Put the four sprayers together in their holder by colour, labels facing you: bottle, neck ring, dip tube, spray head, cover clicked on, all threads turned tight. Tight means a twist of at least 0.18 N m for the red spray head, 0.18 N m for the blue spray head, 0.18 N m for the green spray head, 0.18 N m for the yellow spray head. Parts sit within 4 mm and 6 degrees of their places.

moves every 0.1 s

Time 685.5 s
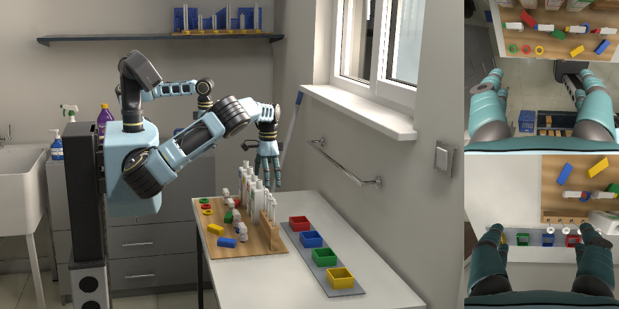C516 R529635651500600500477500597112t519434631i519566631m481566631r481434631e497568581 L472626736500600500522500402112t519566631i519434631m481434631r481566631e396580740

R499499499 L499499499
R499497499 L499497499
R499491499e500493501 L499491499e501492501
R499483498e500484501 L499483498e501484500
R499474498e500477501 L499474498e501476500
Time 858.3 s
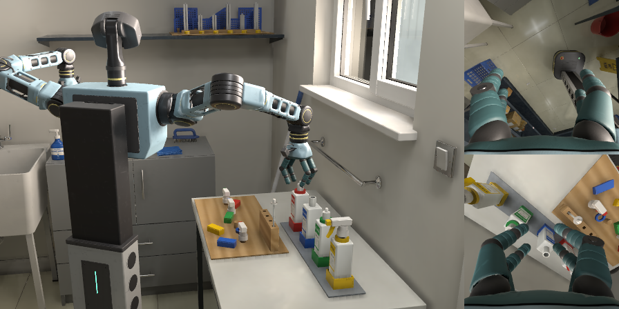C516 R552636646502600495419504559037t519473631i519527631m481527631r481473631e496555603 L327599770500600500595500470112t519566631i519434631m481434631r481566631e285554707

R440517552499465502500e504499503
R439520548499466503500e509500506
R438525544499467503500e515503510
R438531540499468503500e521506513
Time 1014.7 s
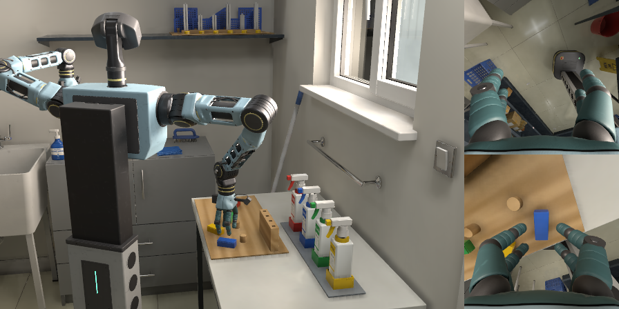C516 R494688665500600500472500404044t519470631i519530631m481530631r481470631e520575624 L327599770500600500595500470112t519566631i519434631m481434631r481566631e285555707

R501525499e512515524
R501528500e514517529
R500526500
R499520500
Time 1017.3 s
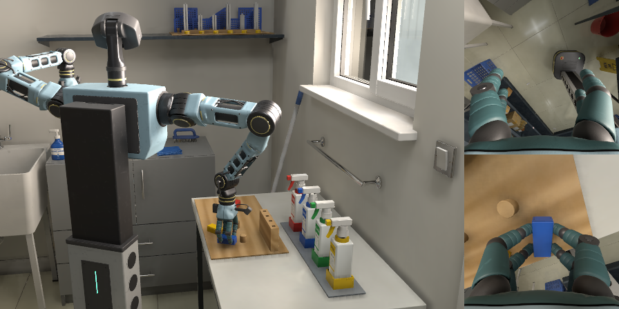C516 R495696665500600500472500404023t519482630i519521631m481521631r481482631e524580632 L327599770500600500595500470112t519566631i519434631m481434631r481566631e285555707

R514443500500497500500
R523434500500496500500
R533432501500494500500
R541434501500493500500e461448468
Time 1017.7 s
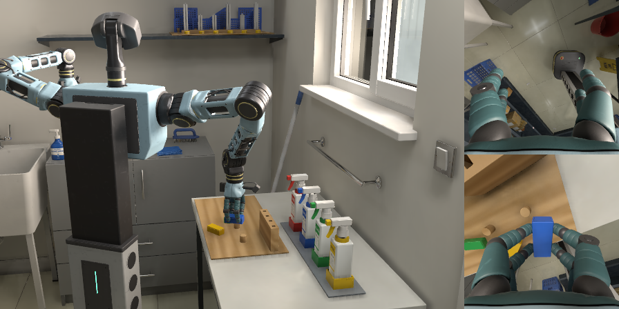C516 R503674666500600500477500403023t519482630i519521631m481521631r481482631e515564618 L327599770500600500595500470112t519566631i519434631m481434631r481566631e285555707

R546436502500491500500e461456473
R551439503500491500500e465468479
R555443504500490500500e473479484
R560448504500490500500e483491489
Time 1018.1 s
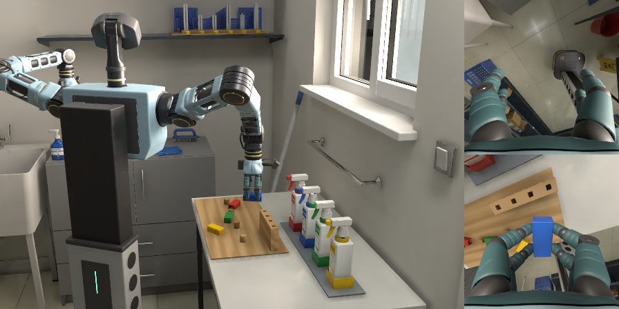C516 R520654666501600499487499401023t519482630i519521631m481521631r481482631e503552610 L327599770500600500595500470112t519566631i519434631m481434631r481566631e285555707

R564453503500489500500e494500494
R569460504501488500500
R572468504500487500500
R575479505500487500500
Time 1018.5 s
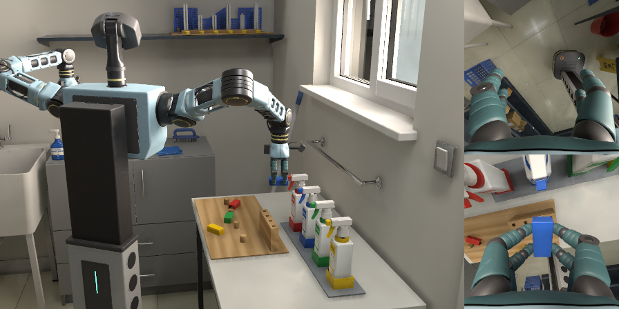C516 R543641667500600499501499400023t519482630i519521631m481521631r481482631e503553610 L327599770500600500595500470112t519566631i519434631m481434631r481566631e285555707

R575490505500487500500
R566499504500489499500
R554504503500491499500
R538506501500493499500
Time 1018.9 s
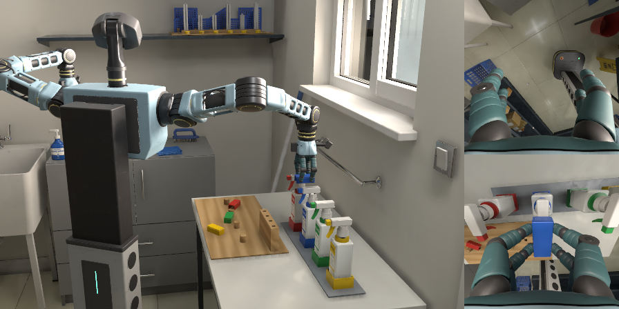C516 R565640669499600499514499401023t519482630i519521631m481521631r481482631e513559617 L327599770500600500595500470112t519566631i519434631m481434631r481566631e285555707

R525505501500495499500
R513505500
R506505499
R501505499
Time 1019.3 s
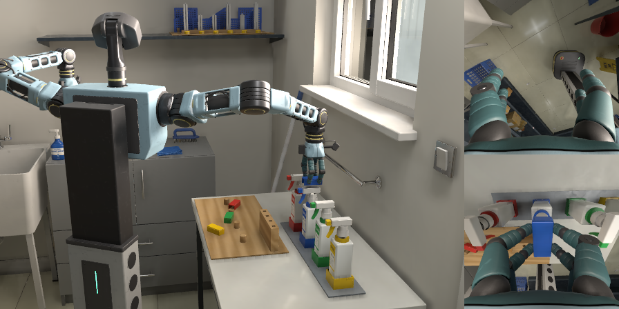C516 R570642669500600499517499402023t519482630i519521631m481521631r481482631e516562621 L327599770500600500595500470112t519566631i519434631m481434631r481566631e285555707

R500504499500500499500t499532482i500451463m500453464
hold
hold
R499500499
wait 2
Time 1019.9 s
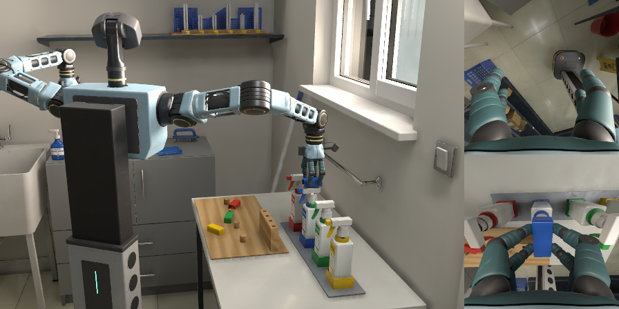C516 R570643669501600499517499402023t518482630i519521631m481521631r481482631e516562621 L327599770500600500595500470112t519566631i519434631m481434631r481566631e285555707

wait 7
R498500500499501499500
hold
hold
R499502499
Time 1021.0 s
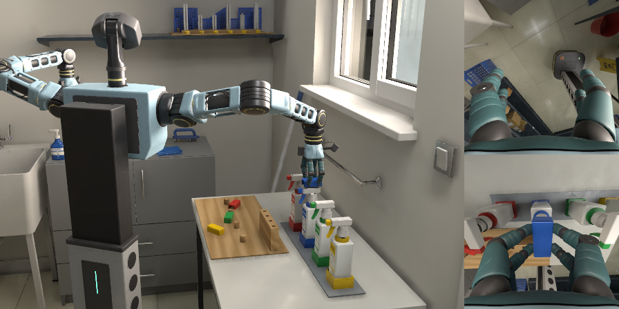C516 R570644669501600498516498401023t518482630i519521631m481521631r481482631e516562621 L327599770500600500595500470112t519566631i519434631m481434631r481566631e285555707

R499504499t500531483
R500506499
R500506499e501505500
R500507499
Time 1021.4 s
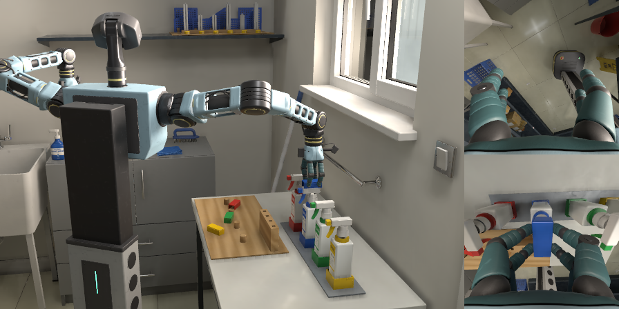C516 R570645669501600498516498401023t518482630i519521631m481520631r481482631e517563621 L327599770500600500595500470112t519566631i519434631m481434631r481566631e285555707

R499507499
R499506500
R499506500
R499506499
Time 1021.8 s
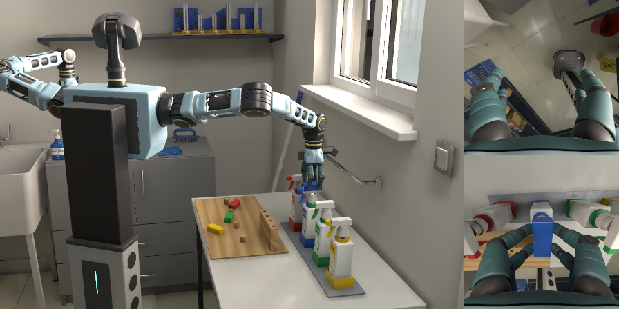C516 R570648669501600498516498401023t518482630i519521631m481520631r481482631e517564621 L327599770500600500595500470112t519566631i519434631m481434631r481566631e285555707

R499507499
R499507499
R500506499
R500506499
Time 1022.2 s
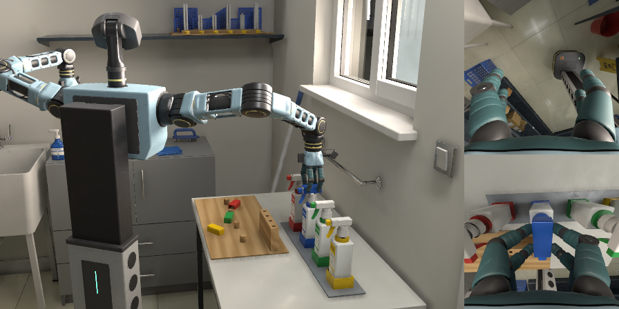C516 R570650669501600498516498401023t518482630i519521631m481520631r481482631e518564622 L327599770500600500595500470112t519566631i519434631m481434631r481566631e285555707

R500508499
R500510500
R501511500
hold
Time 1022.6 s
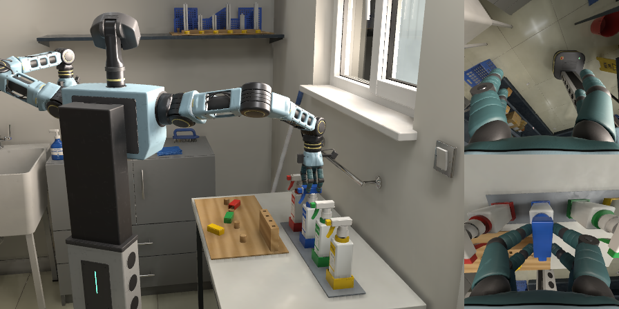C516 R570650669502600498516498401023t518482630i519521631m481520630r481482630e518565622 L326599770500600500595500470112t519566631i519434631m481434631r481566631e285555707

R501510499t500533480i500452464m500453466r500545466
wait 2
R501506499
R501502499
R501499499
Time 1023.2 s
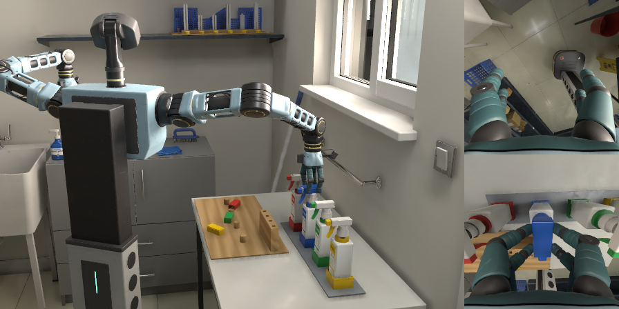C516 R570650669501600498516498401022t518482630i519521631m481520630r481482630e518565622 L326599770500600500595500470112t519566631i519434631m481434631r481566631e285555707

R501497499
hold
R500497500
R499497500
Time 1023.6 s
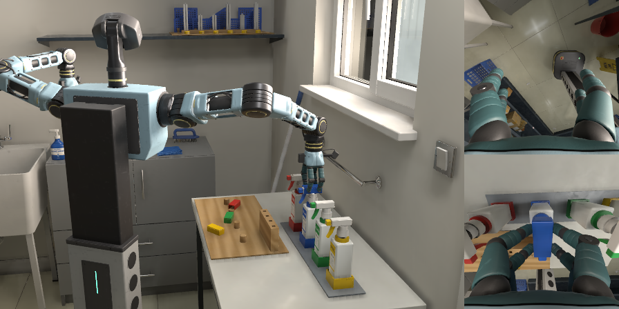C516 R570650669501600498516498401023t518482630i519521631m481520630r481482630e518564622 L327599770500600500595500470112t519566631i519434631m481434631r481566631e285555707

hold
hold
hold
R500501499
R499502499t500526487i500460476m500461477r500537477
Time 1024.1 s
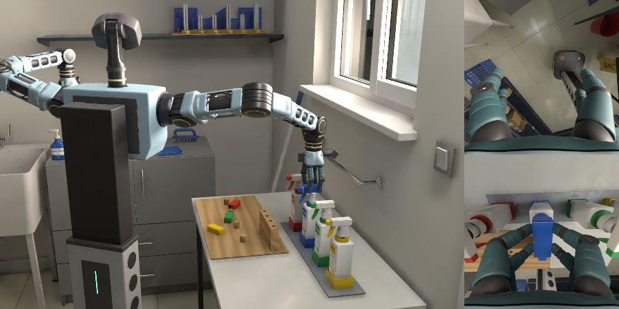C516 R570650669501600498516498401022t518482630i519521631m481520630r481482630e518564622 L327599770500600500595500470112t519566631i519434631m481434631r481566631e285555707

Rt500509497i500485495m500485495r500514495
Rt500499500i500501500m500501500r500499500
Rt500497500i500503500m500503500r500497500
R500500499t500496500i500505500m500505500r500495500
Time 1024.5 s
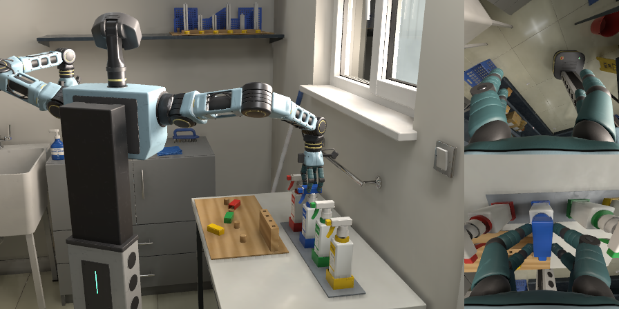C516 R570650669501600498516498401028t518480630i519523631m481523631r481479631e518564622 L327599770500600500595500470112t519566631i519434631m481434631r481566631e285555707

Rt500494500i500505500m500505500r500493500
Rt500494500
Rt500496501i500501500m500502500r500497500
R499498499
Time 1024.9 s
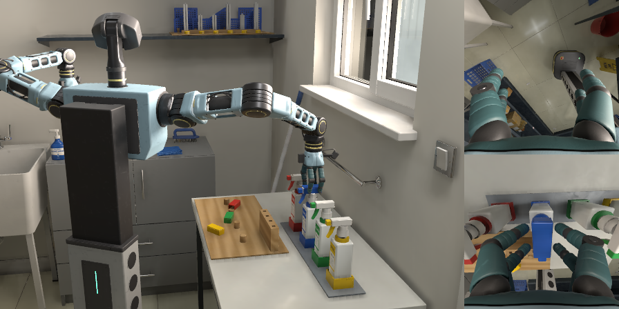C516 R570650669501600498516498401038t518473630i519528631m481527631r481473631e518564622 L327599770500600500595500470112t519566631i519434631m481434631r481566631e285555707

R499489499
R498477500
R495462502500503500500
R489453506500507500500t500497500i500503500m500503500r500497500
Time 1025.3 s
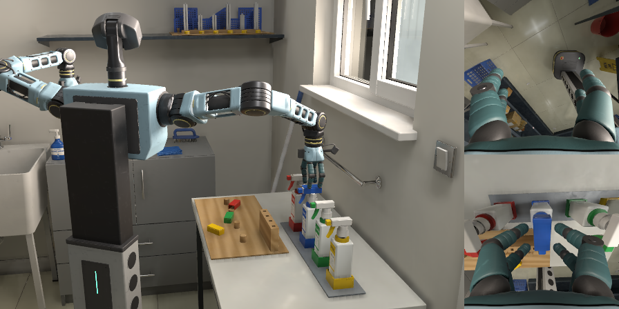C516 R570644669501600498516498401038t518473631i519527631m481527631r481473631e516562621 L327599770500600500595500470112t519566631i519434631m481434631r481566631e285555707

R480456512501514500500e491491490
R469468520501521500500
R457487529501530500500
R448504535500538501500
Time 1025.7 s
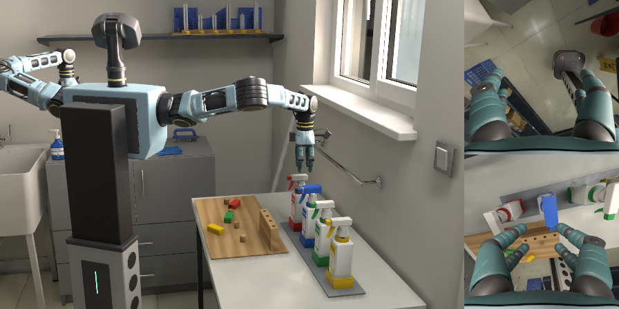C516 R561632675502600499494499400043t518470631i519530631m481530631r481471631e513559618 L327599770500600500595500470112t519566631i519434631m481434631r481566631e285555707

R443519539501542501500
R442528540501542501500
R442535539501542500500
R442538538501541500500e519520524
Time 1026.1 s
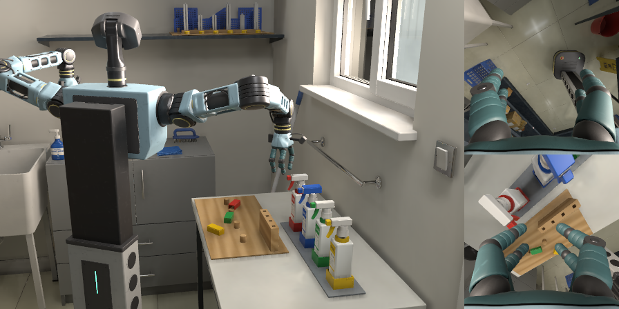C516 R542640689501600498448499414044t518470631i519530631m481530631r481471631e516559622 L327599770500600500595500470112t519566631i519434631m481434631r481566631e285555707

R444541537501540500500
R445542537502539501500
R447545535502538501500
R449547534501537501500
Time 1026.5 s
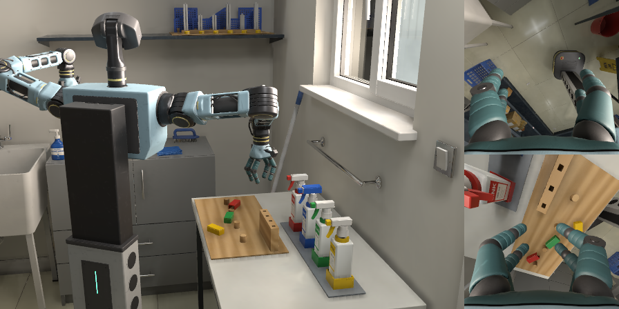C516 R524654702501600499416500446044t518470631i519530631m481530631r481470631e524569632 L327599770500600500595500470112t519566631i519434631m481434631r481566631e285555707

R451550532501536500500
R453552531501535500500
R454554530501533500500
R455553529501532500500
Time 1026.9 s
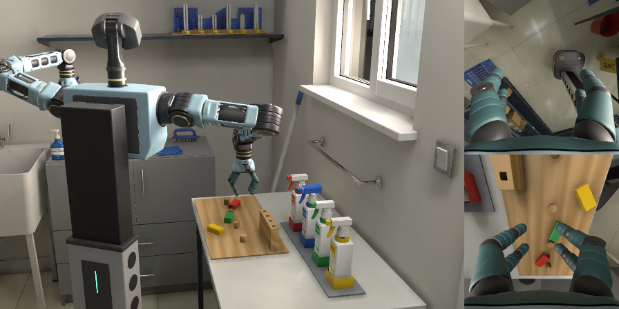C516 R508672714500600499401500485044t518470631i519530631m481530631r481470631e528587646 L327599770500600500595500470112t519566631i519434631m481434631r481566631e285555707

R461547525501528500500
R468539521501524500500
R479525513501516500500
R488514507
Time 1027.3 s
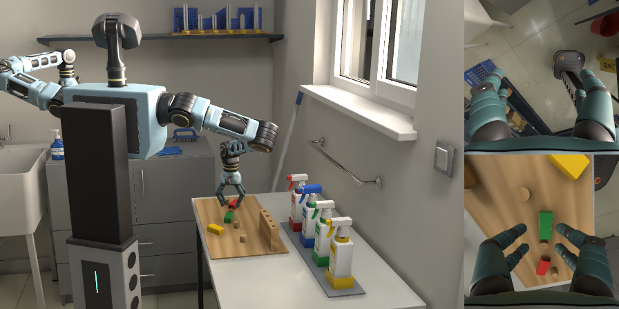C516 R496686722500600499401500514044t518470631i519530631m481530631r481470631e525602657 L327599770500600500595500470112t519566631i519434631m481434631r481566631e285555707

R496505502501503499500
R499502500
R500500499500501500500
R500500499
